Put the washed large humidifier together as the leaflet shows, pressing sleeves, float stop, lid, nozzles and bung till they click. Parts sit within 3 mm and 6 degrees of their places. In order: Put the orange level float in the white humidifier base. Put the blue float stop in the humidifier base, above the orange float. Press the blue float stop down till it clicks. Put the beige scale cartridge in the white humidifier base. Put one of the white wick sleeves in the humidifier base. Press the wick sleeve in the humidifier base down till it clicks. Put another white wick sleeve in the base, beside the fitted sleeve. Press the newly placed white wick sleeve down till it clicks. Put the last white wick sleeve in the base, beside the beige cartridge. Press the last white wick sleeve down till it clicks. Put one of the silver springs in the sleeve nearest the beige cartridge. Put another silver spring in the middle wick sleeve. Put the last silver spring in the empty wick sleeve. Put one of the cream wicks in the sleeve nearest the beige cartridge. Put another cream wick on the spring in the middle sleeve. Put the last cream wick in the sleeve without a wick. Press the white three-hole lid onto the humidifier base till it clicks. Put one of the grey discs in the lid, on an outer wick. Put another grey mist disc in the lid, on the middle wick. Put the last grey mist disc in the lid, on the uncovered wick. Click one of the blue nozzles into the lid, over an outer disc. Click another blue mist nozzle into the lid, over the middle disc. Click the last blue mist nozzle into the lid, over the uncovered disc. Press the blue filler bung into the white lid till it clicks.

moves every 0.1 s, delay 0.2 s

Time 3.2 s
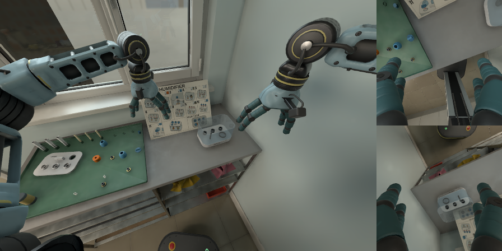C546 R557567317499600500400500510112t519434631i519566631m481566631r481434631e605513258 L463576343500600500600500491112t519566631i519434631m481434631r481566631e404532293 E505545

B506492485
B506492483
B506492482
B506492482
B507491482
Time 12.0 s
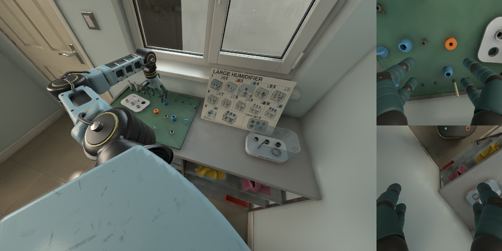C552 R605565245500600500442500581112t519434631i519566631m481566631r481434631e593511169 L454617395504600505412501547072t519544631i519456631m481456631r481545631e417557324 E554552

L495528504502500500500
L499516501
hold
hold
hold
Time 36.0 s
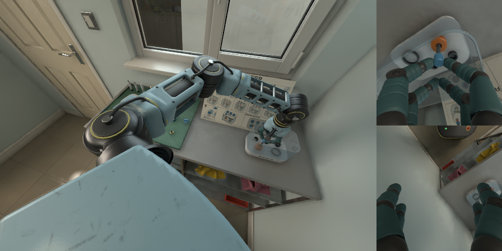C552 R604564244500600500442500581112t519434631i519566631m481566631r481434631e592511169 L592622329515598514433500574011t519513631i519486631m481494630r481506630e510549333 E554552

hold
hold
hold
Lt500496499i500508498m500506498r500494498
L498498500t500499499i500503499m500502499r500498499
Lt500501500i500499500m500499500r500501500
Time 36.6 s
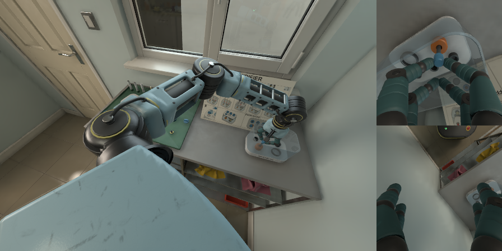C552 R604564244500600500442500581112t519434631i519566631m481566631r481434631e592511169 L592624329515598514433500574011t519513631i519486630m481494630r481506630e511550333 E554552

L499497500t500503500i500497500m500497500r500503500
L499492499t500505500i500495500m500495500r500505500
L498487498t500505500i500494500m500490500r500510500
L498488498t500502500i500498500
Li500501500r500507500
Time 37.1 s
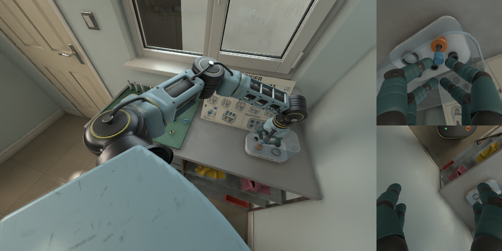C552 R604564244500600500442500581112t519434631i519566631m481566631r481434631e592511169 L592623329515598514433500574019t519517631i519482631m481490631r481510631e511550333 E554552

Lm500497500
hold
hold
Lt500496500i500505500m500504500r500496500
hold
Lt500496500i500505500r500496500
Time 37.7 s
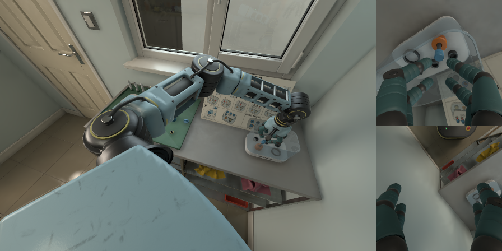C552 R604564244500600500442500581112t519434631i519566631m481566631r481434631e592511169 L592620328515598514433500574020t519518631i519482631m481482631r481518631e510548334 E554552

Lt500496500i500505500m500504500r500496500
Lt500496500m500504500r500496500
Lt500494498i500510497m500509497r500491497
Lt500499500i500501500m500502500r500498500
Lt500493497i500512495m500511495r500489495
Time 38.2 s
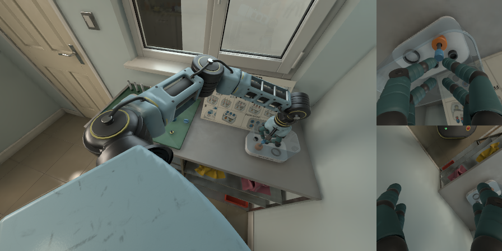C552 R604564244500600500442500581112t519434631i519566631m481566631r481434631e592511169 L592620328515598514433500574006t519511631i519489631m481489631r481512631e510548334 E554552

Lt500502501i500498501m500497501r500502501
Lt500496498i500507497m500507497r500493497
L499501500t500503501i500495502m500496502r500504502
L499503500t500502501
L499505500
L498506500
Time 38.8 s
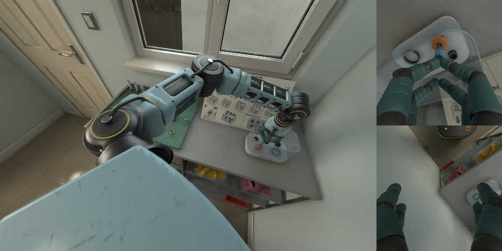C552 R604564244500600500442500581112t519434631i519566631m481566631r481434631e592511169 L592620328515598514433500574000t519508629i519494629m481493629r481507629e510548334 E554552

L498507499
L498507499
L499508500
L499510501
L499511501t500500501
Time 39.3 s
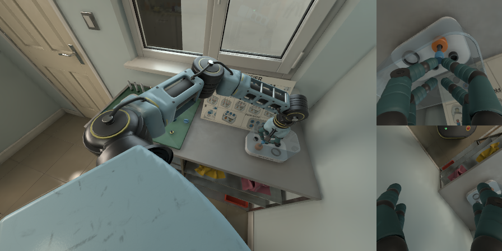C552 R604564245500600500442500581112t519434631i519566631m481566631r481434631e592511169 L592622328515598514433500574004t519510631i519490631m481490631r481511631e511549334 E554552

L499500501t500499500i500501500m500502499r500498499
Lt500495498i500507498m500507497r500492497
Lm500508497
Lm500506498
Li500506498
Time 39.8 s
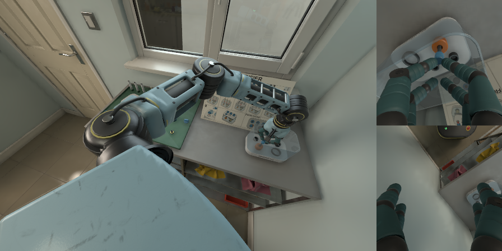C552 R605565245500600500442500581112t519434631i519566631m481566631r481434631e593511169 L593623329515598513433500574004t518511631i519490630m481492630r481508630e511550334 E554552

hold
hold
L498497500t500500499i500503498m500501499r500499499
L498490500t500510501i500492500m500489501r500511501
L498480500t500520502i500480502m500478502r500522502
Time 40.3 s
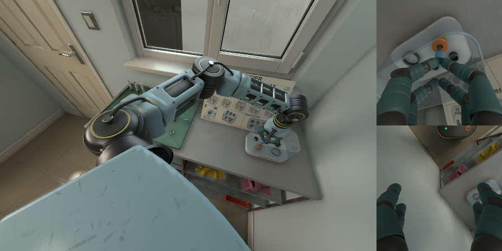C552 R604564245500600500442500581112t519434631i519566631m481566631r481434631e592511169 L593623328515598514433500574002t518509630i519491630m481494629r481507629e511550333 E554552

L497471500t500521502i500477502m500476502r500523502
L491469502500502500500t500513500
L481472504500506500500
L468480509500512500500
L457489512500519500500
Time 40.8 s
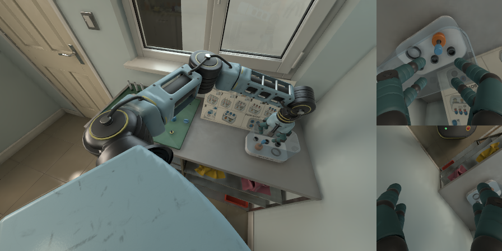C552 R604564244500600500442500581112t519434631i519566631m481566631r481434631e592511169 L591614329515598514434500575044t518531631i519470631m481470631r481529631e509546335 E554552

L449496515500523500500
L445499515500525500500
L444500515500525500500
L444500515500525500500
L444501515500526500500
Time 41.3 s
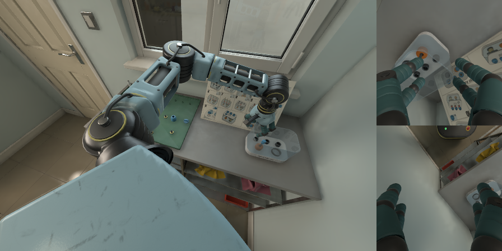C552 R604564244499600500442500581112t519434631i519566631m481566631r481434631e592511168 L573610334520598509457500590047t518532631i519468631m481468631r481531631e491543344 E554552

L444501515500526501500
L444501515500526501500
L445500515500526501500
L445500515500526500500
L445500515500526500500
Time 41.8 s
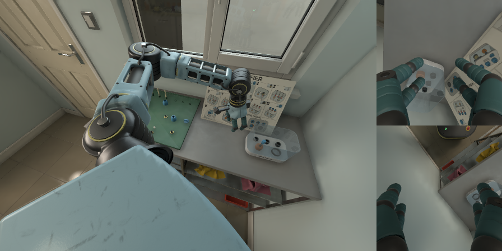C552 R604564245499600500442500581112t519434631i519566631m481566631r481434631e593511169 L551610340522597502493500600047t518532631i519468631m481468631r481531631e466545348 E554552

L445501515500525501500
L445501515500525501500
L445501515500525501500
L445500514499526500500
L445500515500526500500
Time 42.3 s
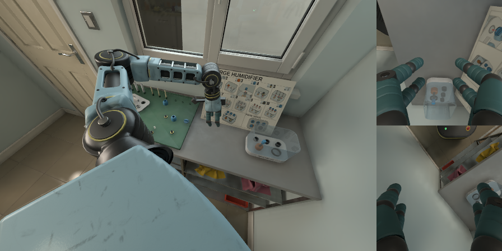C552 R604564245500600500442500581112t519434631i519566631m481566631r481434631e593511169 L529610347522597494529499596047t518532631i519468631m481468631r481531631e443548344 E554552

L445500515500526500500
L445500515500526501500e469506476
L445500514500526501500e474508478
L446500514500526501500e477508479
L446501514499526500500e480507480
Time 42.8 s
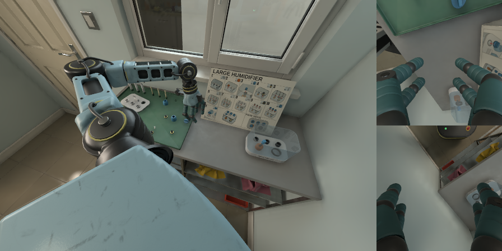C552 R605564245500600500442500581112t519434631i519566631m481566631r481434631e593511169 L506610353519597486561499579047t518532631i519468631m481468631r481531631e426550334 E554552

L445501515499525501500
L445501515500525501500
L445500514500526501500
L446500514500526501500
L446500514500526501500e490502487
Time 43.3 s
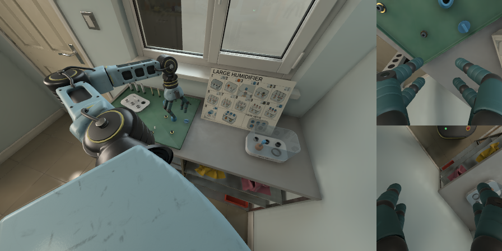C552 R605564245500600500442500581112t519434631i519566631m481566631r481434631e593511169 L484610359513597480585499552047t518532631i519468631m481468631r481531631e417553325 E554552

L446500514500526501500e492502489
L445500514500526501500e493502490
L445499514499526501500e494500491
L445500514499526501500e496499494
L446500514500526501500e496498494
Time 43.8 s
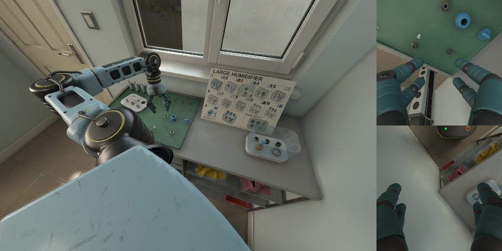C552 R605564245500600500442500581112t519434631i519566631m481566631r481434631e593511169 L462610366505597476598499517047t518532631i519468631m481468631r481531631e412553319 E554552

L446500514500526501500e496498494
L446500513500526501500
L445500513500525501500
L445499513500526501500
L445499514500526501500
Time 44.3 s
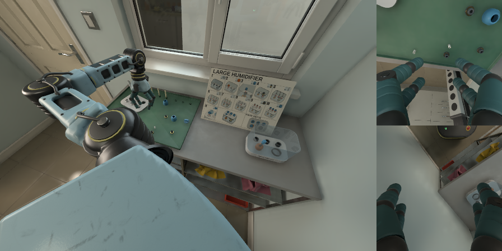C552 R605564245500600500442500581112t519434631i519566631m481566631r481434631e593511169 L440611372496597475598499481047t518532631i519468631m481468631r481531631e410553316 E554552

L446499514500526501500e500498500
L446500514500526501500
L445500513500526501500
L445502512500526502500
L445503512501526502500
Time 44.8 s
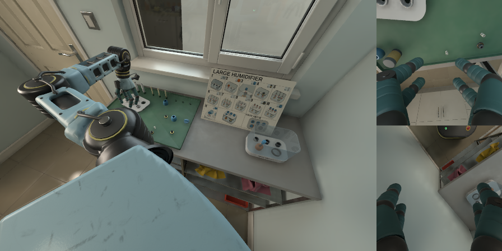C552 R605565245500600500442500581112t519434631i519566631m481566631r481434631e593511169 L417611378488597478585499447047t518532631i519468631m481468631r481531631e410552315 E554552

L445507512501525502500
L445510511501523501500e504501507
L447517509500518501500e507506510
L452524506
L462527503
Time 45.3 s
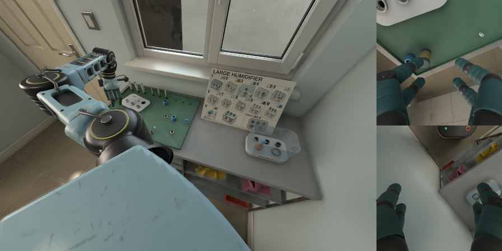C552 R605565245500600500442500581112t519434631i519566631m481566631r481434631e593511169 L395614384481597483562499421047t518532631i519468631m481468631r481531631e410551317 E554552

L475524500
L486516498
L494508498
hold
hold
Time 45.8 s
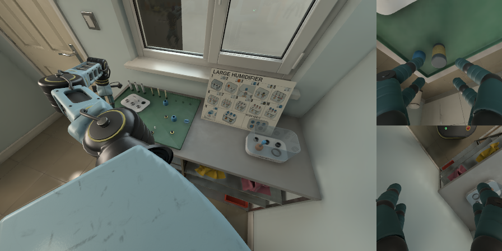C552 R605565245500600500442500581112t519434631i519566631m481566631r481434631e593511169 L383624385479597484557499418047t518532631i519468631m481468631r481531631e414554321 E554552

hold
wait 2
L500499497
L501499497
hold
hold
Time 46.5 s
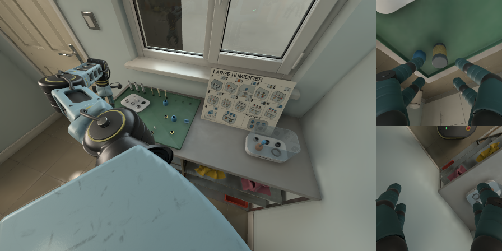C552 R605565245500600500442500581112t519434631i519566631m481566631r481434631e593511169 L382624385479597485557499418047t518532631i519468631m481468631r481531631e414554321 E554552

hold
L497508496501500500500t500495500i500505500m500505500r500495500
L494516494501501500500
L493524493t500495500i500505500m500506500r500494500
L494525495t500495500i500505500m500506500r500494500
L496522496t500495500i500506500m500506500r500494500
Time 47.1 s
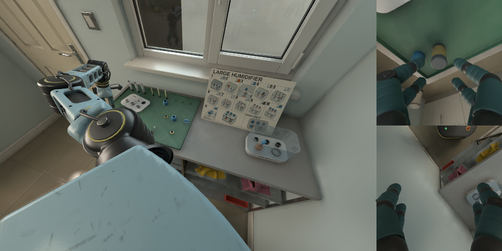C552 R605565245500600500442500581112t519434631i519566631m481566631r481434631e593511169 L382627384478597485557500418041t518528631i519471631m481471631r481528632e414554321 E554552

L498516498t500495500i500506500m500506500r500494500
L499510498t500495500i500506500m500506500r500494500
L500505499t500495500i500506500m500506500r500494500
Lt500495500i500506500m500506500r500494500
L500501498t500495500i500506500m500506500r500494500
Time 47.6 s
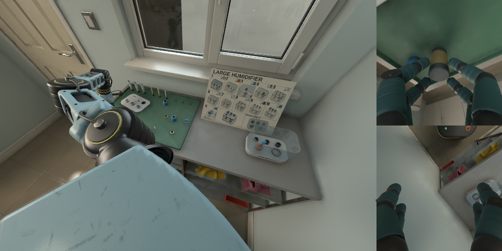C552 R605565245500600500442500581112t519434631i519566631m481566631r481434631e593511169 L380635383479597485556500417026t518521631i519479631m481479631r481520631e415557322 E554552

Lt500495500i500506500m500506500r500494500
Lt500495500i500501499m500501499r500499499
Lt500498499i500504498m500505498r500495498
Lt500495497i500511495m500512495r500489495
Lt500492496i500518493m500518493r500483493
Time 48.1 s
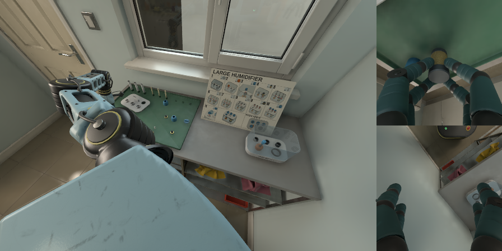C552 R605565245500600500442500581112t519434631i519566631m481566631r481434631e593511169 L380636383479597486556500417013t518514631i519485632m481485632r481514632e415557323 E554552

Lt500491496m500517493r500483493
L500494499t500493497i500514495m500513494r500486494
L500485499t500494498i500511496m500510496r500488495e496497495
L501473500t499495498i500510496m500509496r500490496e494492492
L504463501m500507497e492491491
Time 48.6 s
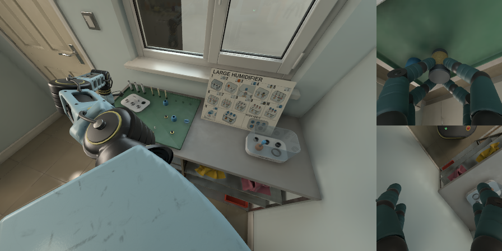C552 R605565245500600500442500581112t519434631i519566631m481566631r481434631e593511169 L380636383479597486556500417010t519513630i519487631m481488630r481512631e415557322 E554552

L507453503t499496499i500509497r500491497
L511445505r500492497
L512442506m500507498
L512446506i500508497m500506498
L510455505r500492497
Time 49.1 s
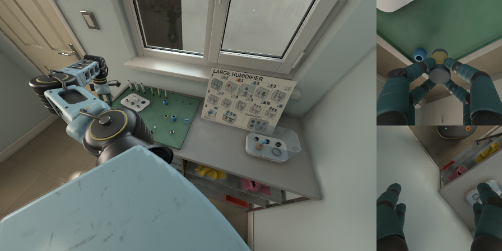C552 R605564245500600500442500581112t519434631i519566631m481566631r481434631e593511169 L383618385479597486556500417011t519514630i519486631m481488630r481512631e412552319 E554552

L508467504
L505478502
hold
hold
hold
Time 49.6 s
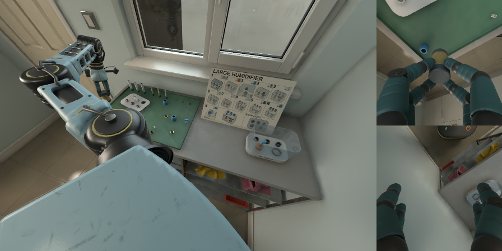C552 R605564245500600500442500581112t519434631i519566631m481566631r481434631e593511169 L386602387479597486556500417011t519514630i519486631m481487631r481512631e412547319 E554552

hold
B500501496
B500503485
B501507469
B502511453
B502514441
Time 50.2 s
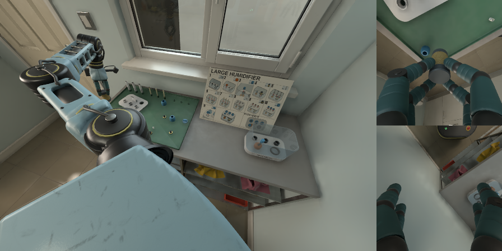C552 R605564245500600500442500581112t519434631i519566631m481566631r481434631e594511170 L386602387479597486556500417011t519514630i519486631m481487631r481512631e412547319 E554552

B502516432
B502516428
B503516429
B502515434
Lr501493498 B502513443
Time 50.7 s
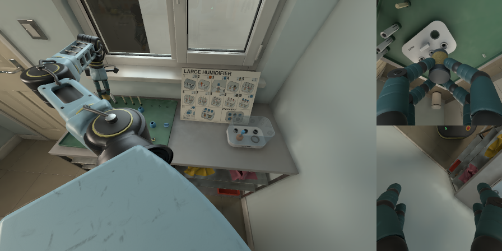C552 R605564245500600500442500581112t519434631i519566631m481566631r481434631e595511171 L387602387479597486556500417011t519514630i519486631m481487631r481512631e411547317 E554552

B501510456
B501507472
hold
hold
hold
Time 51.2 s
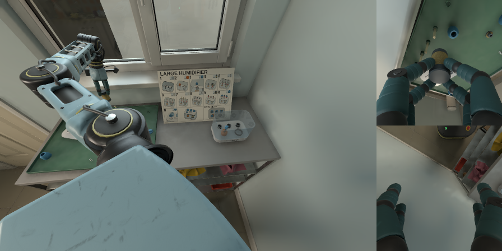C552 R605564244500600500442500581112t519434631i519566631m481566631r481434631e594511169 L386602387478597485556500417011t519514630i519486631m481487631r481513631e412546319 E554552

hold
hold
L502499499
L512499496500497500500
L524498493500494500500
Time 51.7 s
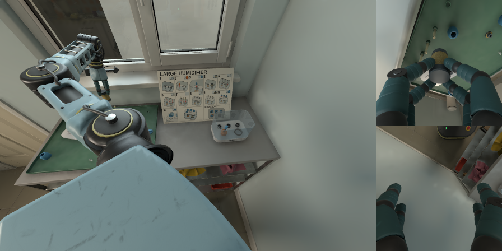C552 R605564245500600500442500581112t519434631i519566631m481566631r481434631e593511169 L386602387479597486556500417011t519514630i519486631m481487631r481513631e412547320 E554552

L534498491500492500500i501508497m501505498r501493497
L539498491500491500500
L546498490500490500500
L554499489500488499500e498503498
L561498487500486499500
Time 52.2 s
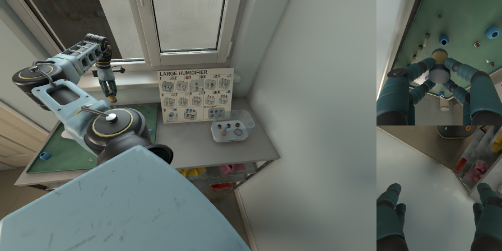C552 R605564245500600500442500581112t519434631i519566631m481566631r481434631e593511169 L398602385479596484563501422011t519514630i519486631m481487631r481512631e411546317 E554552

L566498486500485499500e502498503
L568498484500484499500
L569498484499484499500
L570498484499484499500
L570498485499484499500
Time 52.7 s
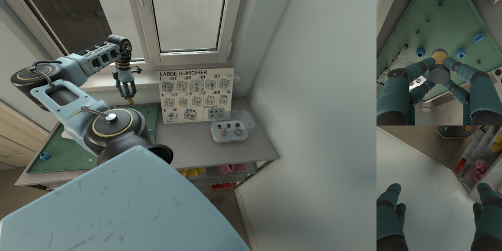C552 R605564245500600500442500581112t519434631i519566631m481566631r481434631e593511169 L423602380483597481577501437011t519514630i519486631m481487631r481512631e410546317 E554552

L569498485500484499500
L569498485500484499500
L569498485500484499500
L570498485499484499500
L570498485500484499500
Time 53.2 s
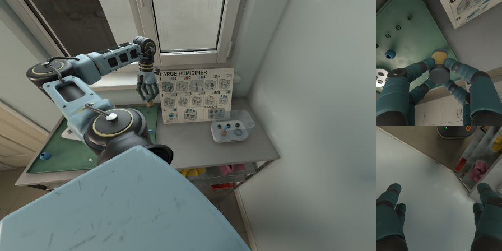C552 R605564245500600500442500581112t519434631i519566631m481566631r481434631e593511169 L452601374488597478590501455011t519514630i519486631m481487631r481512631e414546322 E554552

L570498485500484499500
L570498484500484499500
L569498484500484499500i501509496m501505498r501493497
L569498484500484499500
L569498484500484499500
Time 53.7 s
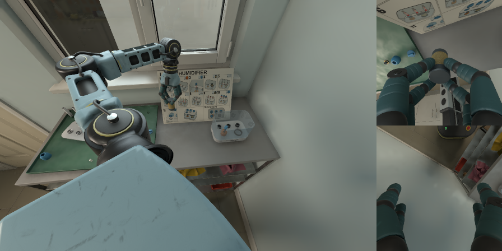C552 R605564245500600500442500581112t519434631i519566631m481566631r481434631e593511169 L481601368493597475597501477011t519514630i519486631m481487631r481512631e424547332 E554552

L570498484500484499500
L570498484500484499500
L570498485500484499500
L570498484500484499500e547502518
L569498484500484499500e550501515
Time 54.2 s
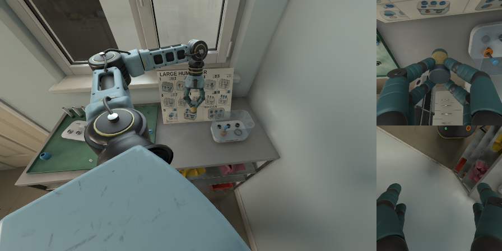C552 R604564245500600500442500581112t519434631i519566631m481566631r481434631e593511169 L509600362499597474600501499011t519514630i519486631m481487631r481512631e439549342 E554552

L570497484500484499500i501509497m501505499r501493498e552499512
L569497485500484499500
L570498485501484499500
L570498484501483499500i501509496m501505498r501493497
L569499484501484499500i501509496m501505498r501493497
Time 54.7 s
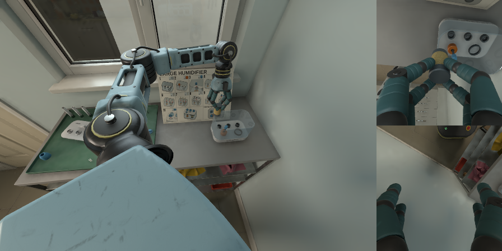C552 R604564245500600500442500581112t519434631i519566631m481566631r481434631e593511169 L538599357504596474598501522011t519514630i519486631m481487631r481512631e460549348 E554552

L564504485501485498500i501509496m501505498r501493497
L557512487501487498500i501509496m501505498r501493497
L542529490501491499500i501509497m501505498r501493497
L527544493i501509497m501505498r501493497
L513552496i501509497m501505499r501493498
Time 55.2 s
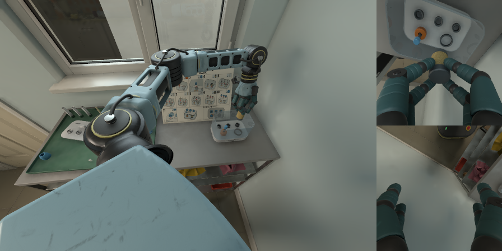C552 R604564244500600500442500581112t519434631i519566631m481566631r481434631e592511169 L564601351510597476591501541011t519514630i519486631m481487631r481512631e482549347 E554552

L504552498i501509497m501505499r501493498
L500542499i501509496m501505498r501493497
L499531499i501509496m501505498r501493497
L499517499i501509496m501505498r501493497
Li501509496m501505498r501493497
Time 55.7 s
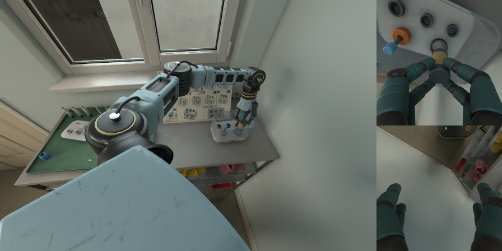C552 R604564244500600500442500581112t519434631i519566631m481566631r481434631e592511168 L569621350510597477590501544011t519514630i519486631m481487631r481512631e489557344 E554552

Li501509496m501505498r501493497
Li501509497m501505498r501493497
Li501509497m501505498r501493497
Li501509497m501505499r502493498
Li502509497m501505499r502493498
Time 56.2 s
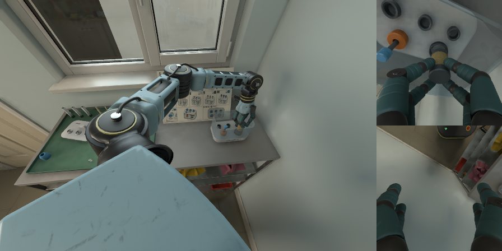C552 R604564244500600500442500581112t519434631i519566631m481566631r481434631e592511169 L569624350511597477590500544011t519514630i519486631m481487631r481512631e489559344 E554552

Li502509497m501505499r502493498
L499501498502500500500i502509496m501505498r502493497
L498504497503500501500i502509496m501505498r502493497
L498507496503500502500i502509496m501505498r502493497
L498508497i502509497m501505498r502493497
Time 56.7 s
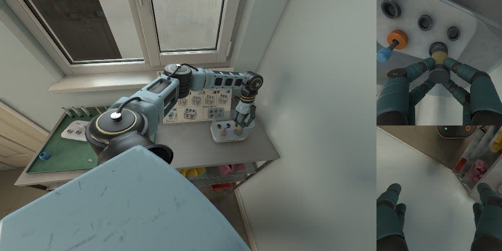C552 R604564244500600500442500581112t519434631i519566631m481566631r481434631e592511169 L569624350511597478590500544011t519514630i519486631m481487631r481512631e489559344 E554552

L499509498i502509497m501505498r502493497
L499509499501500500500i502509497m501505498r502493497
Li502509496m501505498r502493497
Li502509496m501505498r502494497
Li502509496m501505498r502494497
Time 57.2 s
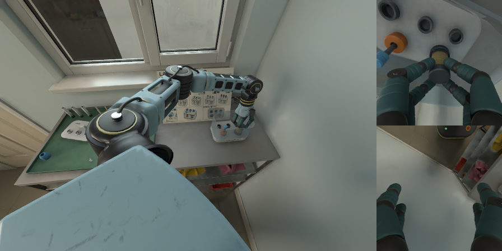C552 R604564244500600500442500581112t519434631i519566631m481566631r481434631e592511169 L569628349509598480590501544011t519514630i519486631m481487631r481512631e490560344 E554552

Li502509497m501505498r502493498
Li502508497m501505499r502493498
Li502508497m501505499r502493498
Lt500498499i501504498m501502499r501497499
Lt500501500i500501500m500500499r500500499
L499498499t500502500i500498500m500498500r500502500
